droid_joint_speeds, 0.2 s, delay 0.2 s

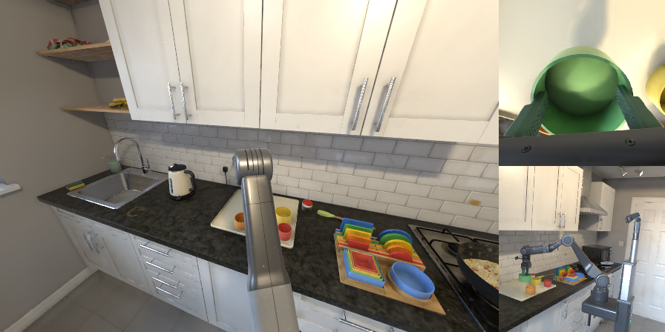R joints -26 52 50 0 77 4, 677 224 152, 1 0 -100, 37 -93 0, 79. Torso joints 524. Base. Camera -78 26 691, 88 25 -40, 27 -96 0

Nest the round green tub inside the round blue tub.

[0.40, -0.34, 0.55, 0.01, -0.23, -0.22, 0.26, 0.000, 0.000, 0.000, 0.00]
